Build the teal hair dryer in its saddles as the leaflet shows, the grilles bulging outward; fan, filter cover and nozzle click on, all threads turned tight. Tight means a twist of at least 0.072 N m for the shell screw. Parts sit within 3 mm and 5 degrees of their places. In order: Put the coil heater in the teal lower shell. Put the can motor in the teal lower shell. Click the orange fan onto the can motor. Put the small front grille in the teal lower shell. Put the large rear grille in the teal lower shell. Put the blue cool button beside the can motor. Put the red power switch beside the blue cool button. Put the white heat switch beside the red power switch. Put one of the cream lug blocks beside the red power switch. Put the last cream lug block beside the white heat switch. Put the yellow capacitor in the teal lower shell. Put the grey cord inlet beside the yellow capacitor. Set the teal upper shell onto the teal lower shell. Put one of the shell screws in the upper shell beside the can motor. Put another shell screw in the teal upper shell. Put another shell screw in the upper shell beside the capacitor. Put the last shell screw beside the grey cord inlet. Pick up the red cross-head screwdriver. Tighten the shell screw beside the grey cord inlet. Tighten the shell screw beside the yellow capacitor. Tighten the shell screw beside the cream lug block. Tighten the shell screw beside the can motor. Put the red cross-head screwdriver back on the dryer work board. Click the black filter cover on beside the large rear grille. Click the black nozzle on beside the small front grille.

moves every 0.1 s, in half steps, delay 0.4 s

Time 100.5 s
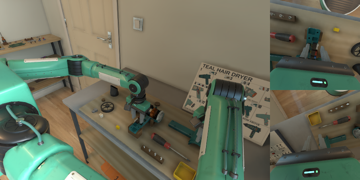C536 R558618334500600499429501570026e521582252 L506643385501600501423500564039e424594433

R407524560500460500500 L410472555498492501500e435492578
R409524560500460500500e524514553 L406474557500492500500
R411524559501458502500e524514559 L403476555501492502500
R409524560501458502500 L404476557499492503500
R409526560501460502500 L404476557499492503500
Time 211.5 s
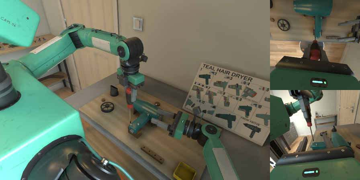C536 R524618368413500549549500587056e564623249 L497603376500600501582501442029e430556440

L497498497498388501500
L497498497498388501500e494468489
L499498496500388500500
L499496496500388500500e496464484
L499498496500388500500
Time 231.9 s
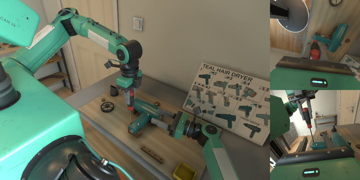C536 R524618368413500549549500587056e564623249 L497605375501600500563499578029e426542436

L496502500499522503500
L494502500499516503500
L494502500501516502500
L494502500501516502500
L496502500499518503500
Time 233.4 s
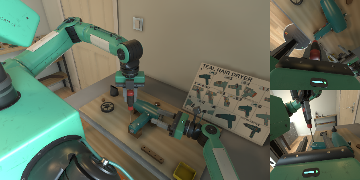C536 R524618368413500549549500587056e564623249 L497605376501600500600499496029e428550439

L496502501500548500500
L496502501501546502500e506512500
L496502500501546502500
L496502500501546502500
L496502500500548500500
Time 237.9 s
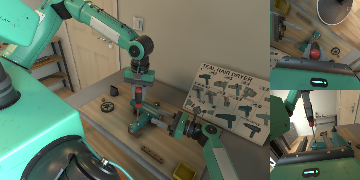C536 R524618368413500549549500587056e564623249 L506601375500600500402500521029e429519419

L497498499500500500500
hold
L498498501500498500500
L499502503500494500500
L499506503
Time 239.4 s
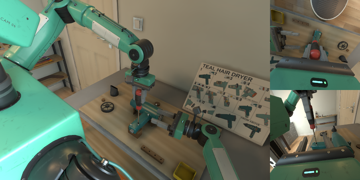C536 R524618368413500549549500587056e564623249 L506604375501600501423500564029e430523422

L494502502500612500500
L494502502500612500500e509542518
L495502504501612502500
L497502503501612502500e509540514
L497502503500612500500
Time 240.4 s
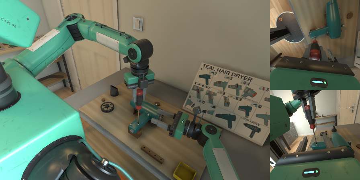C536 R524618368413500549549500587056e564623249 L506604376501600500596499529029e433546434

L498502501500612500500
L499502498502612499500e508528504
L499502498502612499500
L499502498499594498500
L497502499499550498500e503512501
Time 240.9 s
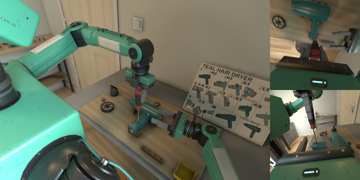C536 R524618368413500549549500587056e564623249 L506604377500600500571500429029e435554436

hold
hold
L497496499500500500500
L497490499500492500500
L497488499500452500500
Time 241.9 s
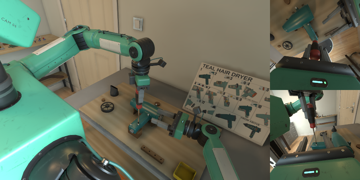C536 R524618368413500549549500587056e564623249 L507603376501600500528500404029e436559436

L494498500500388500500e492470495
L494498500498388501500
L495496498498388501500e494468489
L495498498501388502500
L497498497501388502500e496464484
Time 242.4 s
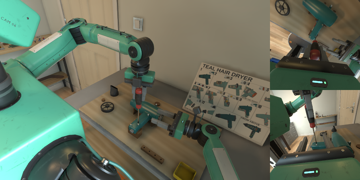C536 R524618368413500549549500587056e564623249 L506603376500600501598500479029e434551435

L497496497500388500500
L497496497500388500500e496464482
L497498497500388500500
L499498496500388500500e496462478
L499498496498388501500
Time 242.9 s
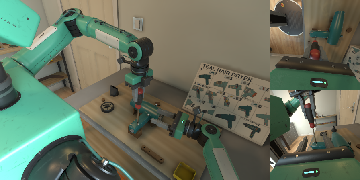C536 R524618368413500549549500587056e564623249 L506603376500600501565500576029e432541432

L499496498498388501500e496460474
L500496500500388500500
L499496498500390500500e498458467
L499498498500390500500
L500498500500388500500e499458462
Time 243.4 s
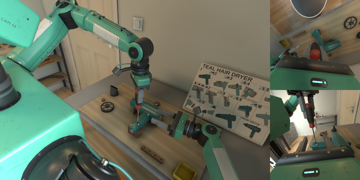C536 R524618368413500549549500587056e564623249 L506603375500600500463500593029e430530427

L501498502500396500500
L498496501500436500500
L498496501500478500500
L496498501
hold
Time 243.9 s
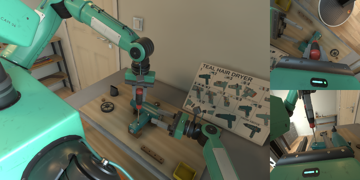C536 R524618368413500549549500587056e564623249 L507603375500600500400500503029e429516415

hold
hold
L497506499500502500500
L497512499499512498500
L497510499499550498500e507524519
L495504498500590500500e507538531
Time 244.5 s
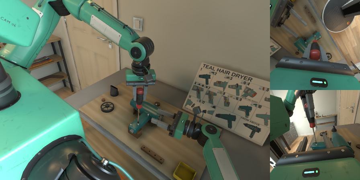C536 R524618368413500549549500587056e564623249 L507603375500600500400500494029e429515414

L495500498500608500500
L493500498497612499500e505550543
L494502500497612499500
L493502498498612501500e506550534
L494502500498612501500
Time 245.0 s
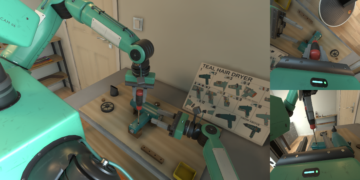C536 R524618368413500549549500587056e564623249 L507605375500600501405500531029e430519418

L494502500498612501500e508548527
L494502500498610501500
L494502500498610501500e508546522
L494502502498612501500
L494502502498612501500e508542516
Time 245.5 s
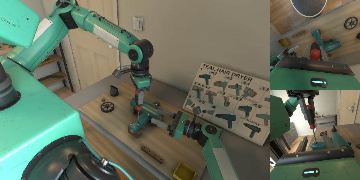C536 R524618368413500549549500587056e564623249 L506605375501600501482499598029e431532427

L496502501500612500500
L496502501500612500500e511540511
L498502501501612502500
L498502501501612502500e510536509
L498502501500612500500
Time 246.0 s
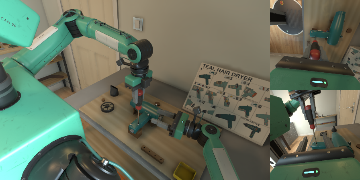C536 R524618368413500549549500587056e564623249 L506605376501600501578499563029e432542433

L498502501500612500500e507534508
L498502501500612500500
L500502500500612500500e510530503
L499502498500612500500
L499502498500604500500e507522502
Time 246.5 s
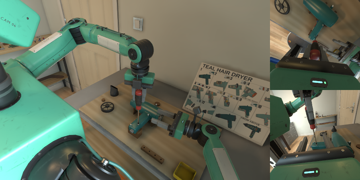C536 R524618368413500549549500587056e564623249 L506605376501600501588500452029e435553436

L497496499500564500500
L496490500500514500500
L496488500500456500500
L496490500500410500500
L494496500500390500500e494474496
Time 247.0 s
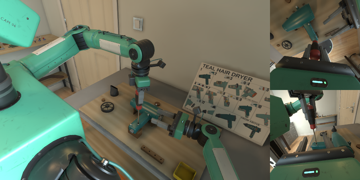C536 R524618368413500549549500587056e564623249 L507605376500600501512501401029e436559436

L494498500500388500500
L494496500500388500500e493470494
L494496500498388501500
L496496500498388501500e495470491
L495498498501388502500
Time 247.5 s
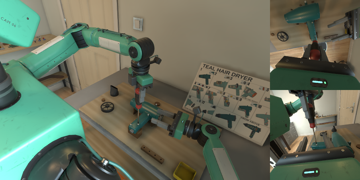C536 R524618368413500549549500587056e564623249 L506603376500600501557500418029e435555436

L495498498501388502500e496468489
L495498498500390500500
L497498497500388500500e495466487
L497498497498388501500
L499496496500388500500e496464482
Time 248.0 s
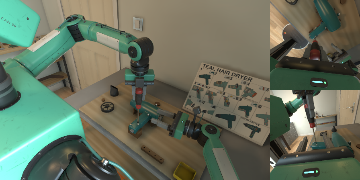C536 R524618368413500549549500587056e564623249 L506603376500600501599500512029e433546434

L499496496501388502500
L499496496498388501500e497460475
L499498498500388500500
L497498499500388500500e496460474
L500498500500388500500
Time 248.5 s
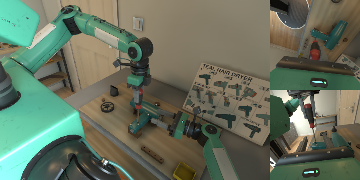C536 R524618368413500549549500587056e564623249 L506603376500600500537500593029e431536430

L500498500500390500500e498460467
L500498500500390500500
L500496500500388500500e498458460
L498496501498396501500
L498496501500436500500
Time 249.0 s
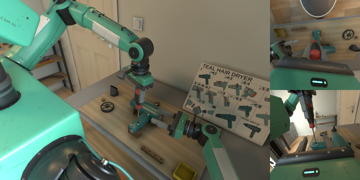C536 R524618368413500549549500587056e564623249 L506603375500600500435500576029e430525423

L498498501500478500500
hold
hold
hold
hold
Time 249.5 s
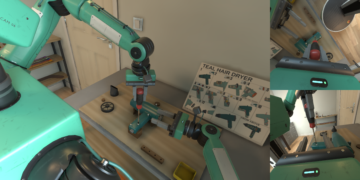C536 R524618368413500549549500587056e564623249 L507603375500600500400500495029e429515414

L496498501502496499500e500494494
L494500502501494497500e499494492
L496506500499500498500
L496510500500516500500
L496508500500556500500
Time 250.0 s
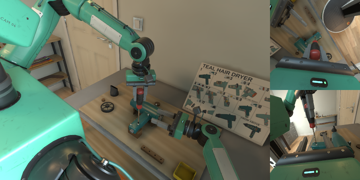C536 R524618368413500549549500587056e564623249 L507603375500600500400500493029e429515414

L495502498500592500500e506540538
L494500500499608498500
L494500500499612498500e505550543
L494500500500610500500
L496500500500610500500e508548533
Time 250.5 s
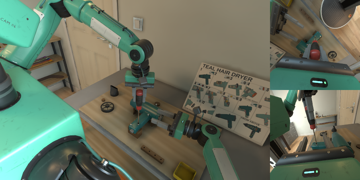C536 R524618368413500549549500587056e564623249 L506605375501600501402500521029e429517416

L496500500498612501500
L494500500498612501500e508548527
L494500500498612501500
L494500500500612500500e508542521
L494500502500612500500
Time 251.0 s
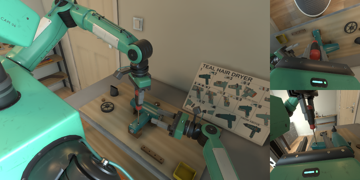C536 R524618368413500549549500587056e564623249 L506605375501600501471500596029e430528426

L496500501501610502500e510542515
L496500501501610502500
L496500501501612502500e511538511
L496500501499612503500
L496500501501612502500e511534507
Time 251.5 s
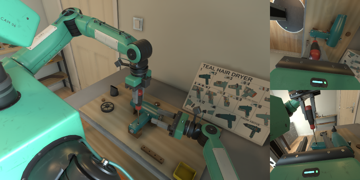C536 R524618368413500549549500587056e564623249 L505605376501600500571499571029e431540432

L496500501501612502500
L498500501501612502500e510530505
L498500501501612502500
L497502499501610502500e513524500
L497502499502610499500
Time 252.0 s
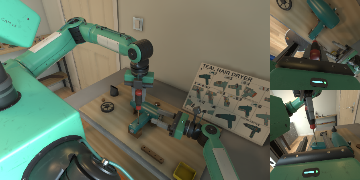C536 R524618368413500549549500587056e564623249 L506605376501600500596499471029e433550435

L497500499502604499500
L497494499501566502500
L497490499501514502500e501492497
L496488500501456502500e500476494
L494490500501410502500e496474495
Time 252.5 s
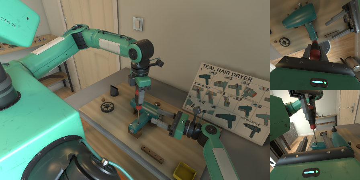C536 R524618368413500549549500587056e564623249 L507605376501600500522500402029e435558437

L494494500500390500500e494476496
L496496501500388500500
L494498500500388500500e494476496
L494498500501388502500
L495498498501390502500e493468492
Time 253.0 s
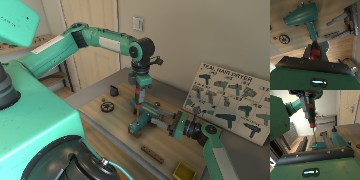C536 R524618368413500549549500587056e564623249 L506603376500600500557500418029e435554436

L495498498500390500500
L495496498500388500500e492468490
L495496498500388500500
L497496497500388500500e495466487
L497498497498388501500e496462482
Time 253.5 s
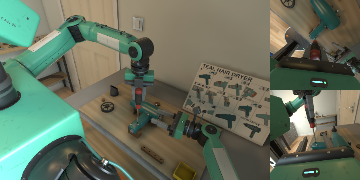C536 R524618368413500549549500587056e564623249 L506603376500600500600500500029e433548435

L497498497498388501500
L499498498501388502500e497464480
L499496498501388502500
L499496496500388500500e496458474
L499498498500388500500
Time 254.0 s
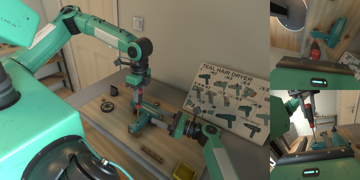C536 R524618368413500549549500587056e564623249 L505603376500600500547500588029e431538431

L500498500500388500500e497458469
L500498500500388500500
L500496500500388500500e497456463
L498498501500390500500
L498498501500398500500e499460458
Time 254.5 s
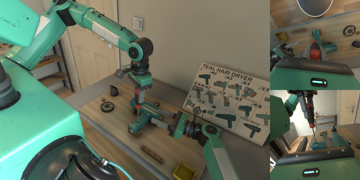C536 R524618368413500549549500587056e564623249 L506603375500600500444500583029e430526424

L498498501500436500500
L498496501500478500500
hold
hold
hold
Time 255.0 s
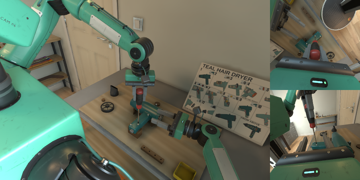C536 R524618368413500549549500587056e564623249 L506603375500600501400500498029e429514413

hold
L497506497
L497514497499510498500
L495512498499550498500
L493504498500592500500e506540538
L494502500500610500500
